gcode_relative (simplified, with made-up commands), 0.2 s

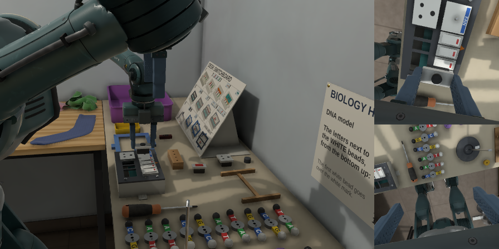R 349 -50 389, 0 0 -100, 0 -100 0, 110. L 363 235 136, -1 0 -100, 100 -2 -1, 45. Base. Camera 244 -726 562, 24 91 -35, 97 -24 4

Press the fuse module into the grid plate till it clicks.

T2 G91 G1 X-26.5 Y18.3 Z-15.6 A0.0 B-0.1 C1.2 S32.5
